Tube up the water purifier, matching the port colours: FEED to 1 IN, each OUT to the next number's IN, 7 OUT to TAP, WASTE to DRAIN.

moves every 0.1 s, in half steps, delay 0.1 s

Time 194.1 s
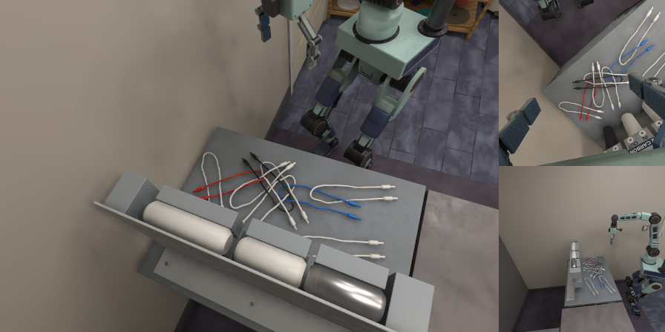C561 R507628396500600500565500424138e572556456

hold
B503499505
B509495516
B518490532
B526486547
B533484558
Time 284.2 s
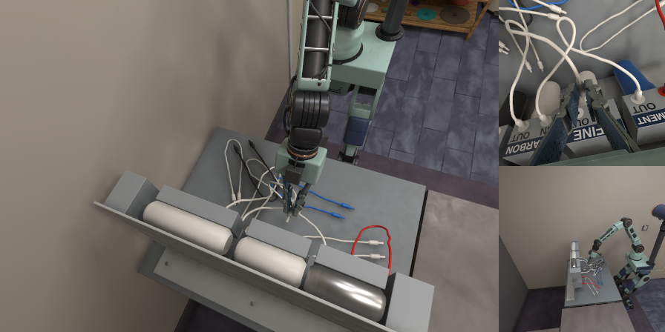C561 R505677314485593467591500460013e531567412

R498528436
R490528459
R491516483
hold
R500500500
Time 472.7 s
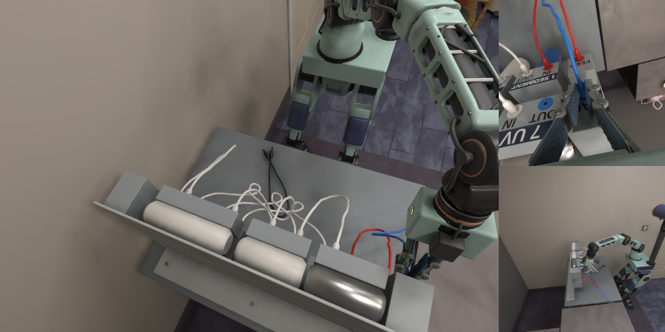C561 R552650271486594469591500459013e560593380

R501500504
R500498502
R498498498500500500513
hold
R500500498
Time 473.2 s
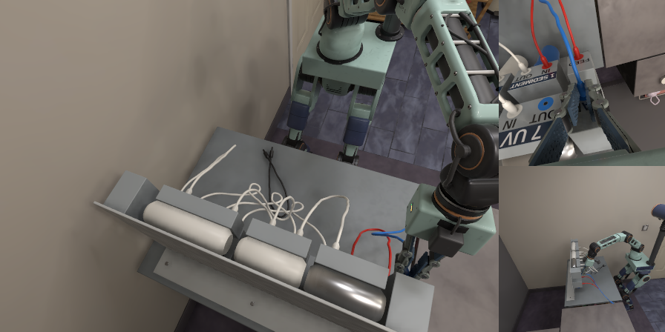C561 R552650272485593466591500459013e561588383

hold
hold
hold
R504478516
R511462533500496502500
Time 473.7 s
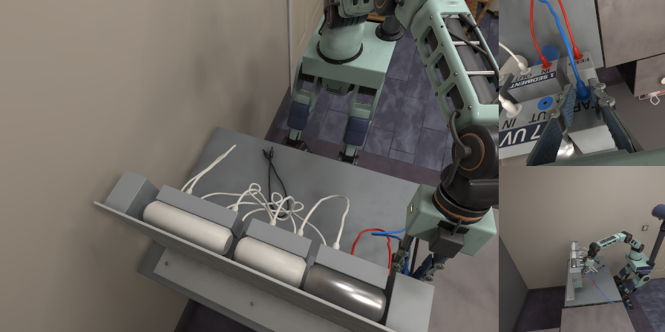C561 R553650272485593466591500459026e561588383

R519478558505482505500
R524512575509466509500
R524536573514456512500
R520544566516450514500
R517548558516448512500
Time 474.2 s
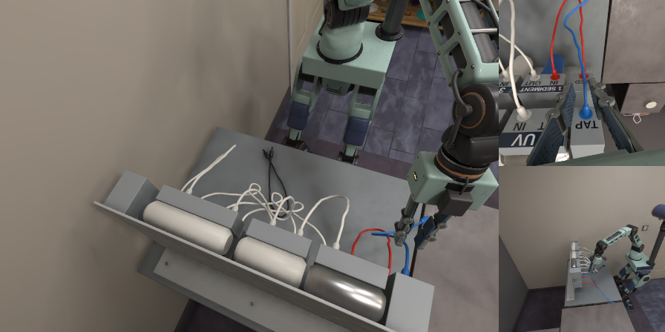C561 R557649287486594468598508481026e561574396

R514546552516448510500
R516546550516446510500
R519546546516446510500
R521544543514446510500
R525544541513446508500
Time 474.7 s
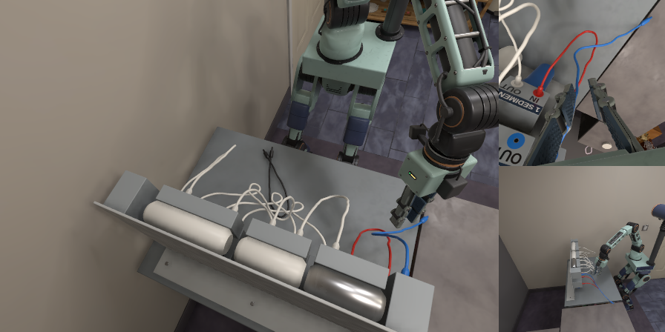C561 R562662301491597476593517532026e558570402

R526546536513446506500
R528546534513446506500
R531546532513446506500
R533544529513444504500
R534544525512444502500
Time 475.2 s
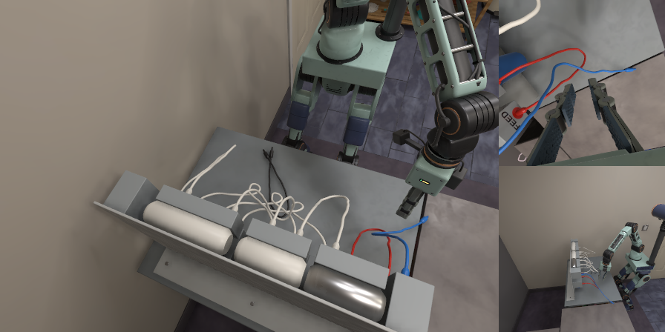C561 R571676312495599485559515579026e557570401

R536544523510444502500
R540546522510444502500
R542544520508446501500
R545546517508444499500
R545546515508444499500
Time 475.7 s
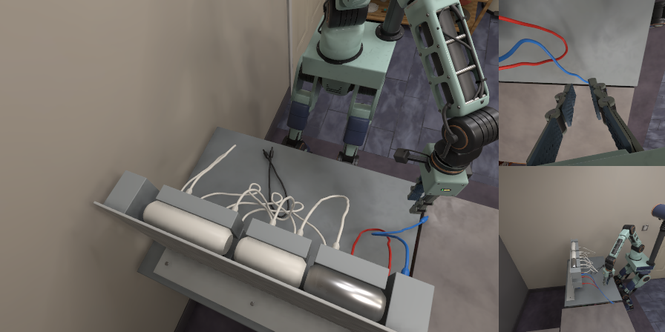C561 R580687318499600492514508599026e555574396

R547550513508446499500
R549554513508446497500
R548558511507446495500
R548564509505448495500
R547568505503458495500
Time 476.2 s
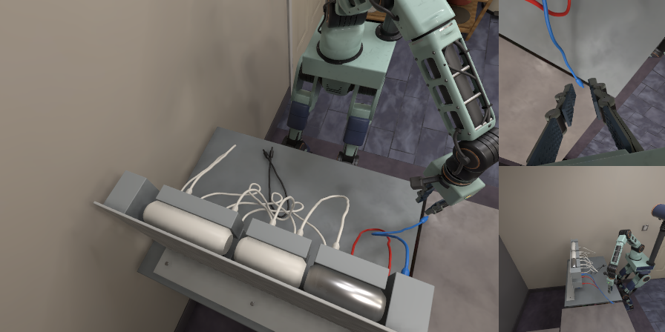C561 R594703321503600501458500591026e556584386

R543568501501472496500
R532560495502486498500
R521546495500496500500
R510524496
hold
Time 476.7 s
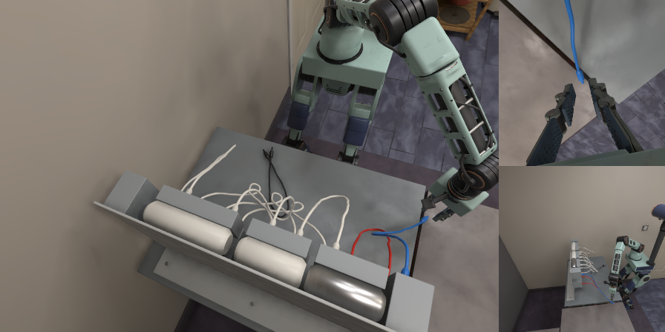C561 R603719321504600504442499581026e560596377

hold
hold
R500532498492502511500
R499562496485502521500
R502560498490500514500
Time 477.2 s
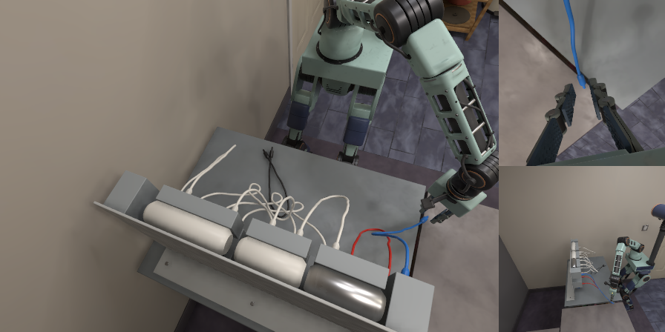C561 R603723321499600499443500582026e563597377

R498538498497500505500
R496522499
R502514500
hold
R500504500
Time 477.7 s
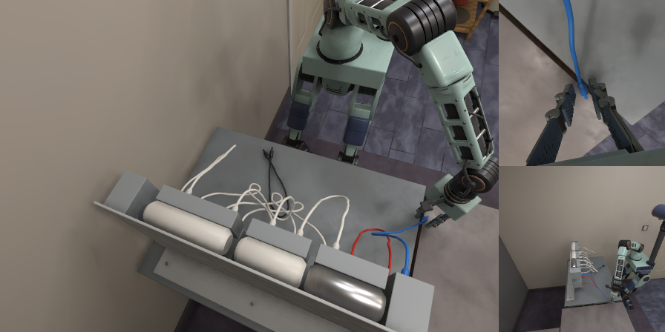C561 R603731320495600497443500582026e569602375

R500504500500500500474
hold
hold
hold
hold
hold
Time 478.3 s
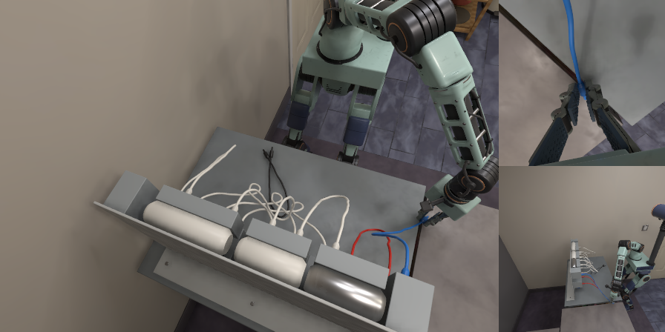C561 R603732320495600497443500582012e569602375

hold
hold
hold
R500472500
R498442500498502500500
R487416496498510500500
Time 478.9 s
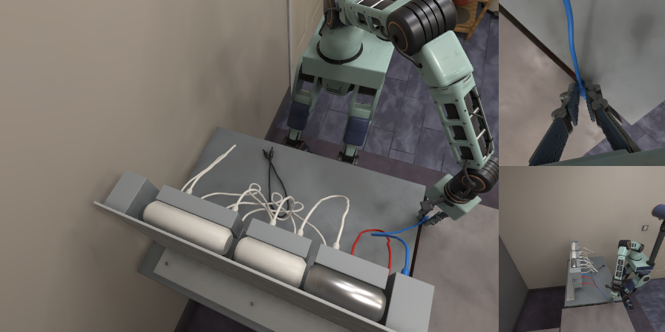C561 R603731320495600497443500582012e568601376

R476406492498520500500
R468412489496534499500
R466426487492548499500
R463436485490554500500
R464444487490554498500
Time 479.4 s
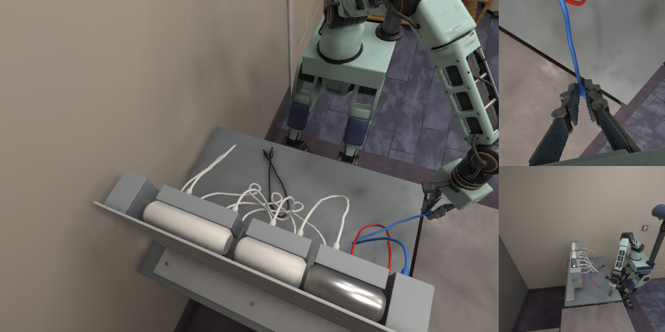C561 R596707318494600493466505594012e564586385

R463446485490554498500
R463448485490556498500
R466452487489556496500
R464454487489554496500
R463454485489554494500
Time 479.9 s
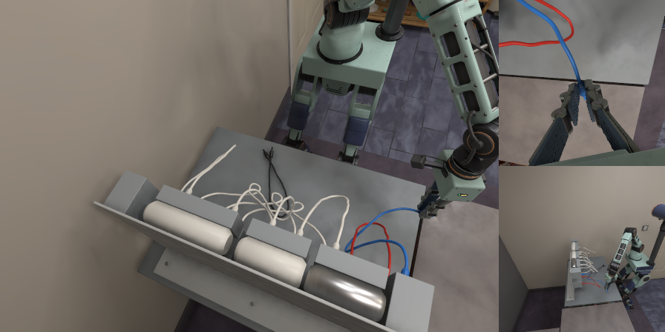C561 R587692314492599486518515597012e564577394

R465454485489554494500e506478527
R466454487487554494500
R468454487487554492500
R466456487486554490500
R465456485486554490500
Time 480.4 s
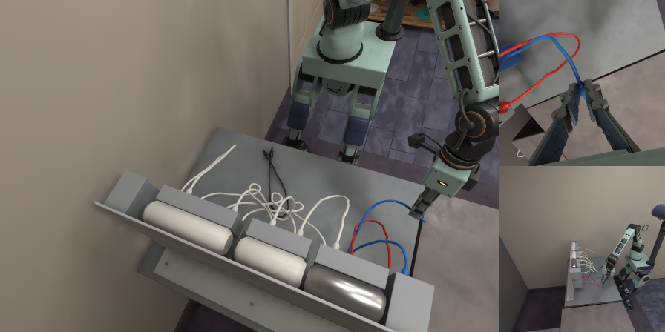C561 R578680311489597480560522576012e564571401

R465454485486554490500
R466454487488554490500
R461452486486554488500
R461452486486552488500
R463450485486552486500
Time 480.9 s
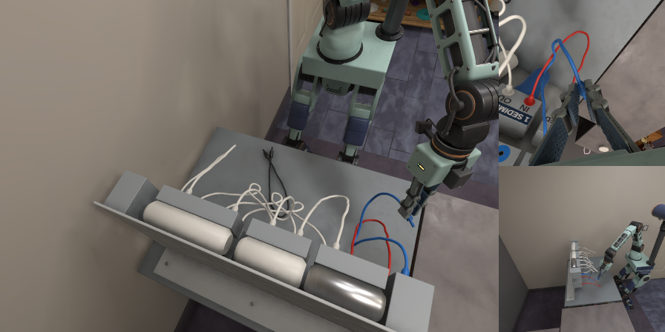C561 R567666307487595473594521528012e564567407

R461450486486552486500
R457448482486550486500
R452446477486550486500
R445448470486546486500
R441450461488538488500
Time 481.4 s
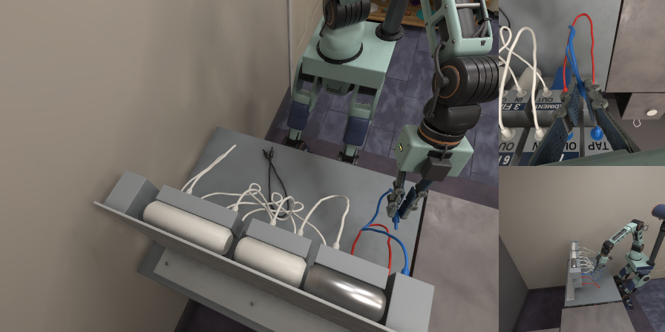C561 R557654303485593467598509483012e562565410

R439472449493522493500
R444500440
R459518446
R478524461
R493516481
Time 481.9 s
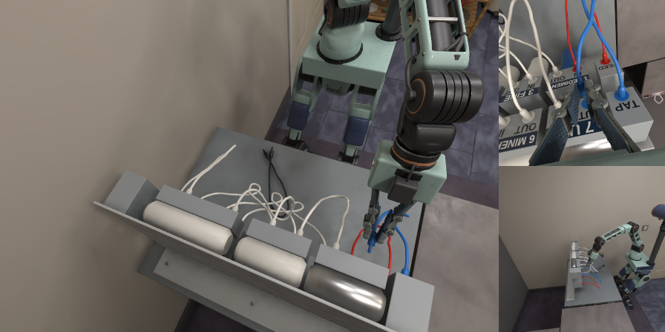C561 R541647289484592465592500460012e558571401

R499506494
hold
hold
hold
hold
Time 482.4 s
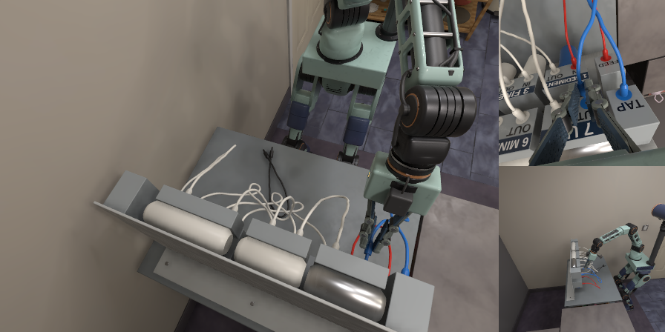C561 R540649286484592464592500460012e558572398

hold
hold
hold
hold
hold
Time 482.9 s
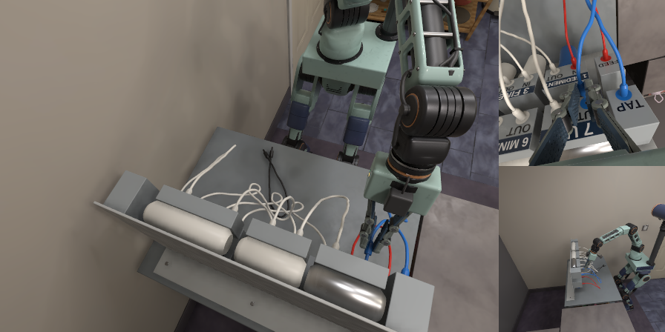C561 R540649286484592464592500460012e558572398

hold
R497500492502502500500
R494500485
R493502483
R494500487
R496498486
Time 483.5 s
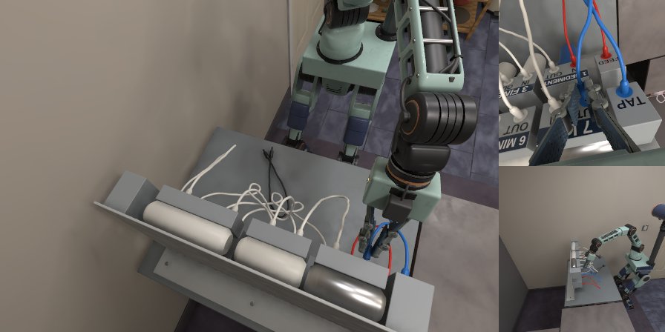C561 R538649284484592465591500459012e557575395

R496500488
R496500490
hold
hold
R494500485
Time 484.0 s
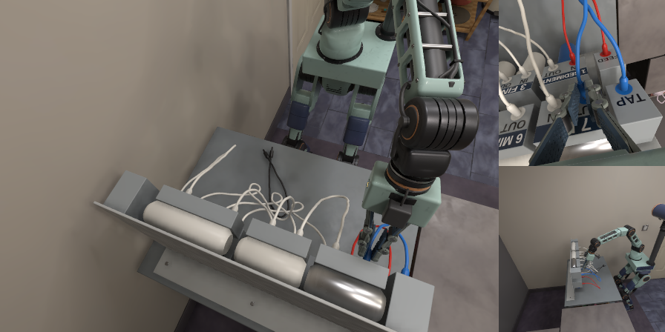C561 R538649282484593466591501459012e557577393

R491500479
R487502472496500501500
R485502468
R482502462
R479502455
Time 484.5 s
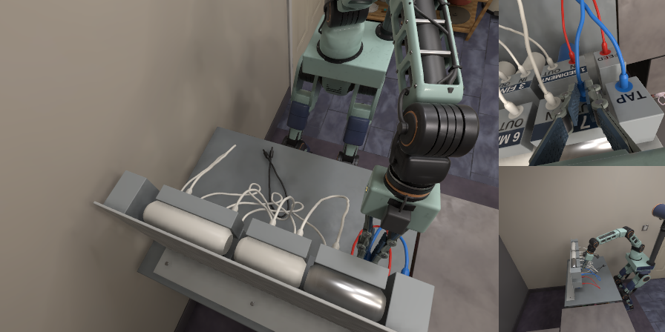C561 R537649281485593467591501459012e556580390

hold
hold
R485502470
R489502481
R493502491
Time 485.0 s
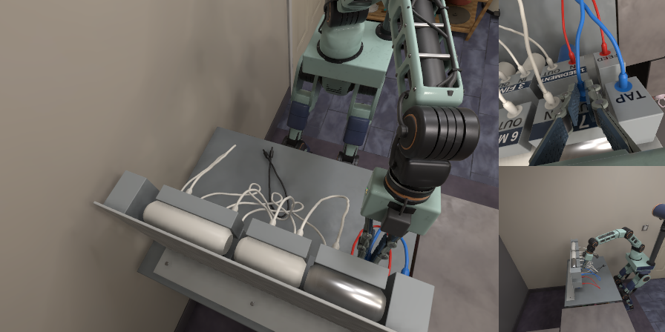C561 R537649280485594468591501460012e555581388

R495502497
R495502493
R492502489498502500514
hold
hold
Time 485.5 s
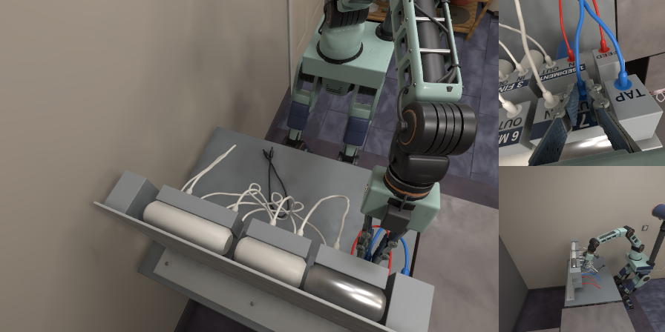C561 R537649280485592465591500459015e556578391

R500500500
hold
hold
hold
hold
R512508524500500500497
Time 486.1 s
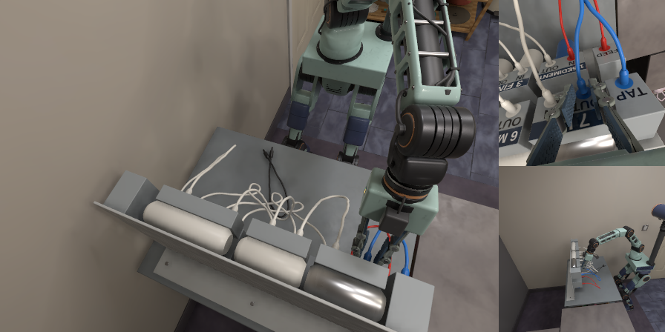C561 R537649279484592465591500459026e556579391

R522514547500500500497
R516508536
R504504514500500500486
R500508502
R503510504
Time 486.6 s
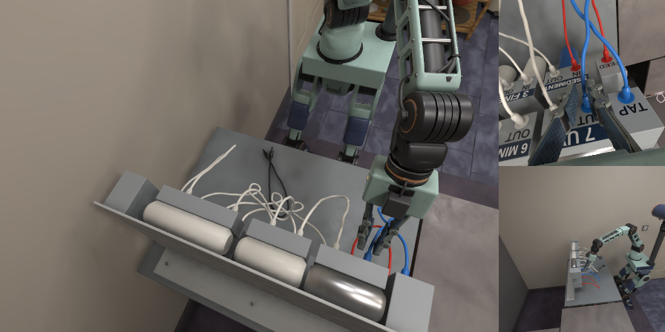C561 R539652286484592464591500459012e558573397

hold
hold
R497500494
R494500487
R491502479
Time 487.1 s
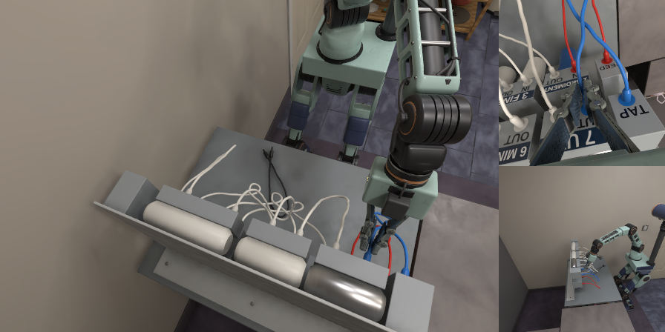C561 R540653286484592465591500459008e558573397

R488500474
R482500462
R477498455496500503497
R479498457494500503497
R482496464
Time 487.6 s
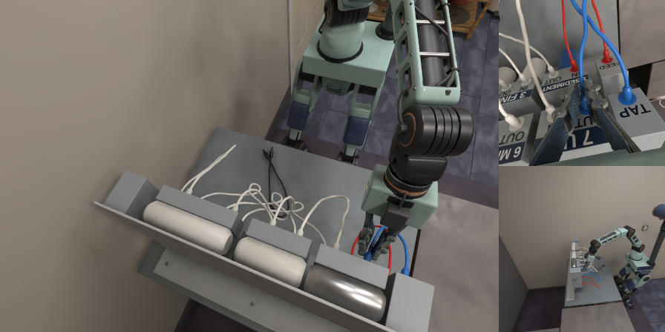C561 R539653283485594468591501459011e557578392

R489496481
R498496498492498503515
R501496508
R507500517498500500500
R506498511
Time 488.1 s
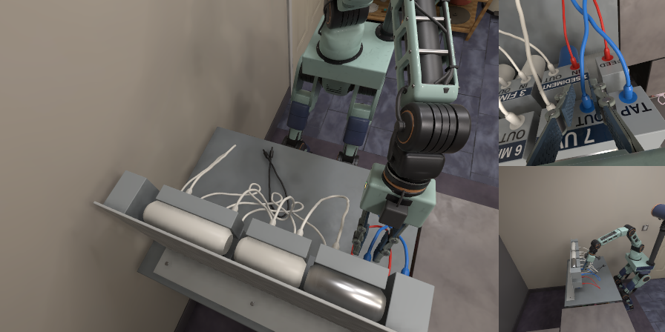C561 R538653284484592465591500459026e557575394

R503500504
hold
hold
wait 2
R500494500500500500497
R500490502500500500497
